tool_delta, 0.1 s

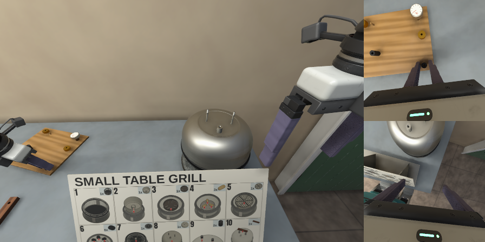R 230 239 192, 0 100 0, 99 0 16, 128. L -543 524 358, 6 96 27, 97 0 -23, 29. Base. Camera 551, 0 63 77, 100 0 0

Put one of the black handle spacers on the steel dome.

L500500500500500500481 B500500500
